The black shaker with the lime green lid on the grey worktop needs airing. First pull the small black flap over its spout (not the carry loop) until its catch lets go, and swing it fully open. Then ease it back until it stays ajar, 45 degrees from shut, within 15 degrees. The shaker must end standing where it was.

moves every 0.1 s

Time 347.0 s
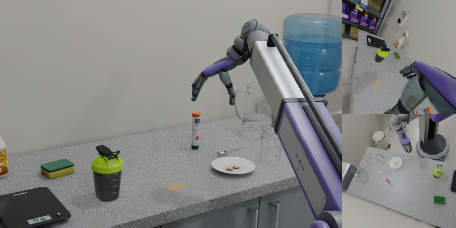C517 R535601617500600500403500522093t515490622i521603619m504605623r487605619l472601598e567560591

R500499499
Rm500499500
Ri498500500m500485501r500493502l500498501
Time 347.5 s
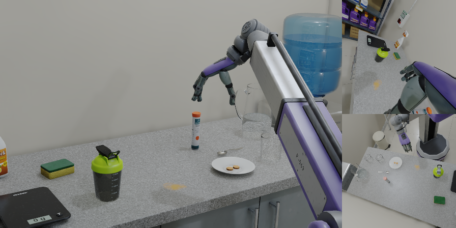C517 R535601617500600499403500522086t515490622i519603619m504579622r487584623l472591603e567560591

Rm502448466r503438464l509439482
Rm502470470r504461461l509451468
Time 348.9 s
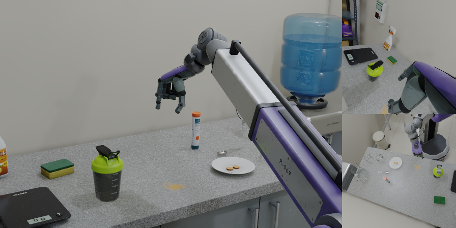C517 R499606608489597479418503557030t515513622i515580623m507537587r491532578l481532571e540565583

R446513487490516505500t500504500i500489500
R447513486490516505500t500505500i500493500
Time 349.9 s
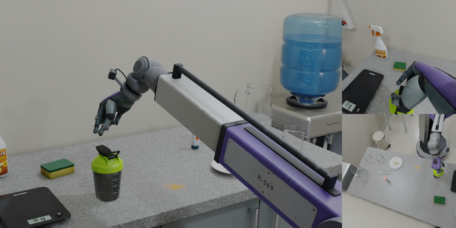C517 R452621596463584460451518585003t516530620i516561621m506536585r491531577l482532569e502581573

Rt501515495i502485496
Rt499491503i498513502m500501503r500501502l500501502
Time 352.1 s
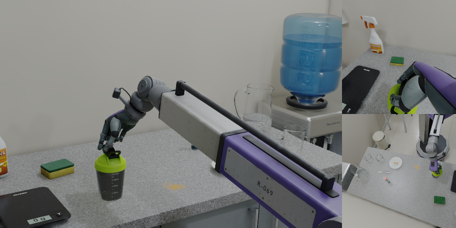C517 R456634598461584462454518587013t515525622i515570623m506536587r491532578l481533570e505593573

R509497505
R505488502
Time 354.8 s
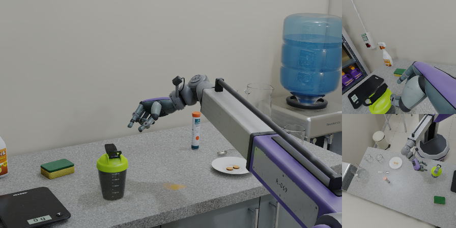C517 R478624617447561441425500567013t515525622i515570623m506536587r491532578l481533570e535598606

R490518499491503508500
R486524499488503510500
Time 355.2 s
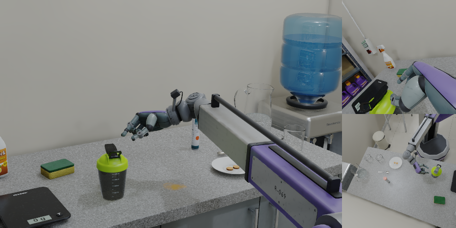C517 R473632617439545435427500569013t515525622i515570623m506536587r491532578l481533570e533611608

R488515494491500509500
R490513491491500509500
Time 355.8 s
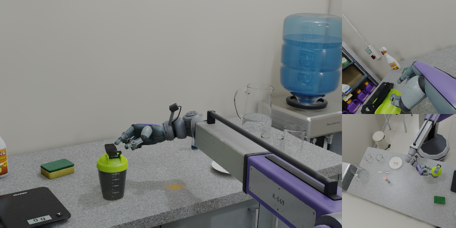C517 R469637613435529430427501569013t515525622i515570623m506536587r491532578l481533570e531624606

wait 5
Rm499495490r500496492l502497494
hold
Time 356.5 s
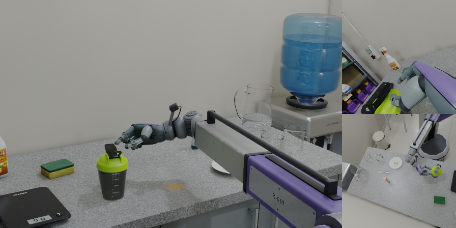C517 R469637614435529430427501569013t515525622i515570623m506535585r491531577l482532569e531624606

Rm499495491r500496492
Rm500496494r500497495l501499499
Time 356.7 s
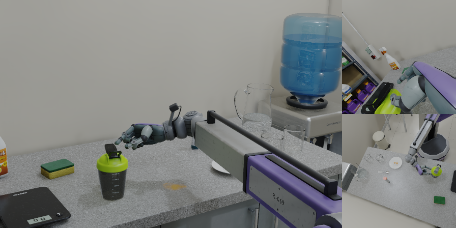C517 R469637614435529430427501569011t515525622i515570623m505532578r492528572l483530564e531624606

hold
hold
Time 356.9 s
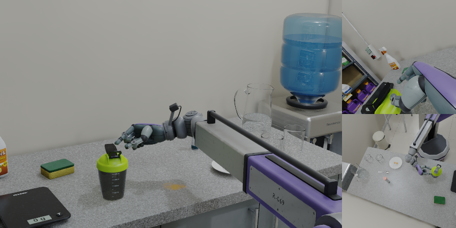C517 R469637614435529430427501569010t515525622i515570623m506529575r492526570l482529563e531624606

Rr500500498
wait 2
R497501493499500501500
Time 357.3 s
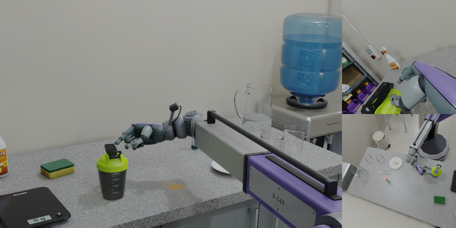C517 R469637614435529430427501569009t515525622i515570623m506529574r492526570l482529563e531624606

R494503486498500502500
R492503482
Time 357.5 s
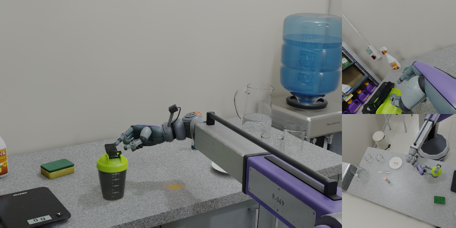C517 R468638611434528430427501569009t515525622i515570623m506529574r492526570l482529563e530625604

R493502484499500501500
R494501488499500501500
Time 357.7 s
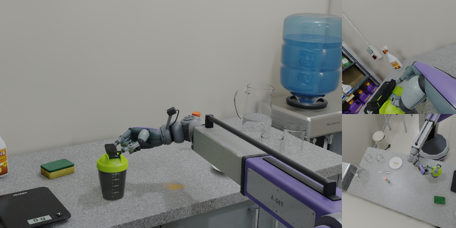C517 R466638608434527430427501569009t515525622i515570623m506529574r492526570l482529563e529626602

R496501492500500501500
R498503496503500504500
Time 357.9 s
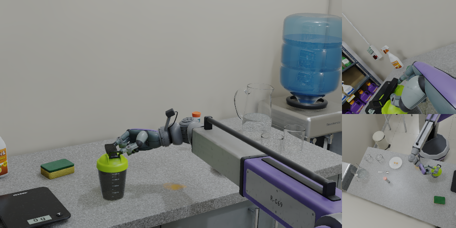C517 R465638607434526430427501569009t515525622i515570623m506529574r492526570l482529563e529627600

R500506498506500507500
R501507499509500510500
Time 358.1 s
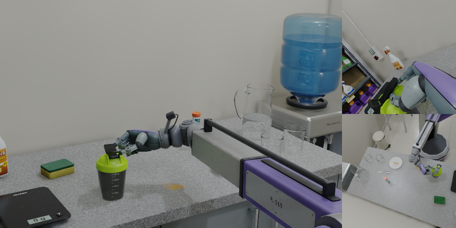C517 R465639606433526431427495569009t518525622i515570623m506529574r492526570l482529563e529629600

R501506499510500511500t497500500
R500504499511500511500
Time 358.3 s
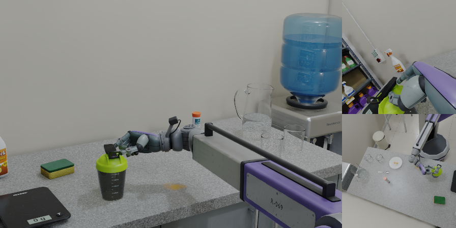C517 R466640606431525432428486568008t522526622i515570623m506529574r492526570l482529563e529633599

R499503499511500511500
R499501499511500512500
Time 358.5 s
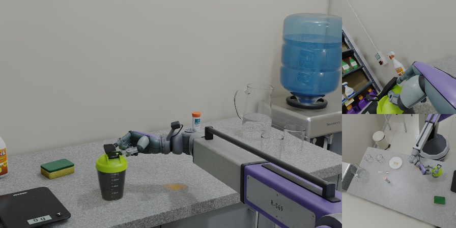C517 R466640606429524434429476567007t524527621i515570623m506529574r492526570l482529563e530635599

R499501499512500513500
R499501499512500513500
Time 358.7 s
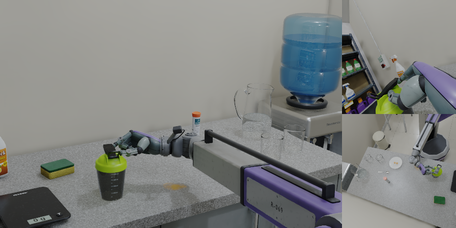C517 R466640606427523435432465564007t525528621i515570623m506529574r492526570l482529563e530638599

R499501499512500512500
R499500499511500511500
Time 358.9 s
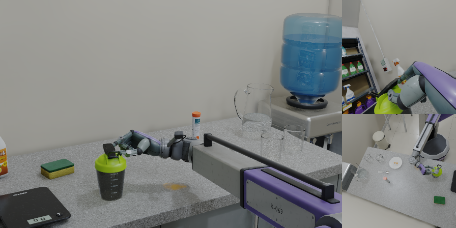C517 R465640606425522437435455561006t526529621i514571623m506529574r492526570l482529563e529641599

R499500499509500510500t489496501i501498500
Ri500499500
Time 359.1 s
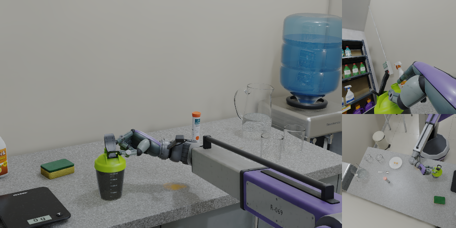C517 R465639606424520438438447558005t525530621i515570623m506529574r492526570l482529563e529643600

hold
hold
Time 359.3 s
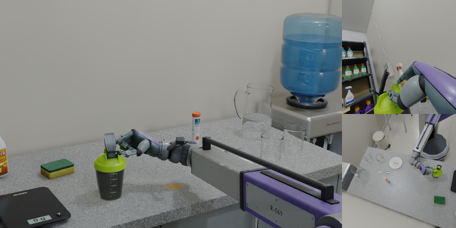C517 R465639606423519439440445558004t525530621i515570623m506529574r492526570l482529563e529643600

hold
R498497499498500497500
R497492499495500494500
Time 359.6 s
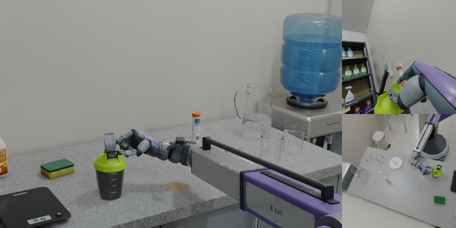C517 R465639606424520438439446558004t523530621i515570623m506529574r492526570l482529563e529643600

R496488498493500492500
R497486497493500491500
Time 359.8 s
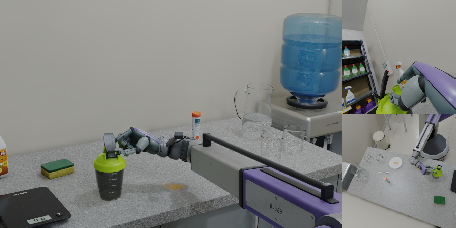C517 R464637606425521437436453561008t517526622i515570623m506529574r492526570l482529563e528639599

R501484491494502492500
R505482485494504493500
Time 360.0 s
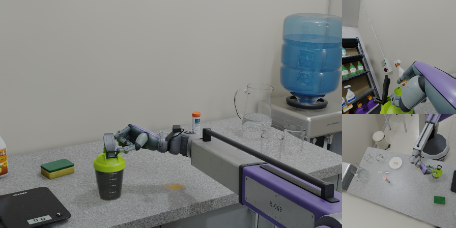C517 R464634605426522437434459563009t515525622i515570623m506529574r492526570l482529563e529634597

R508480479494506494500
R508480476494507494500
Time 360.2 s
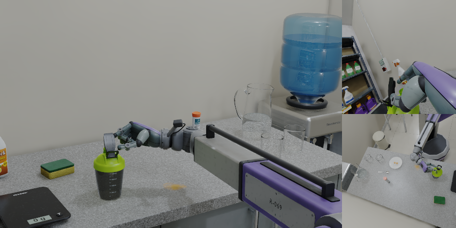C517 R465631602425523438434464566009t515525622i515570623m506529574r492526570l482529563e531630592

R507483472494509494500
R505487470493510494500
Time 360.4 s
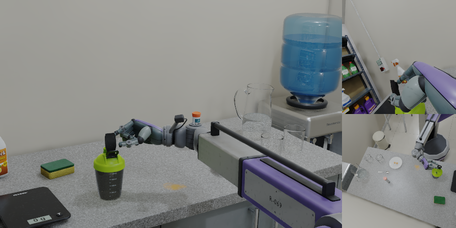C517 R467627596422524442437471572009t515525622i515570623m506529574r492526570l482529563e533625584

R505493469492511494500
R506497470492512494500
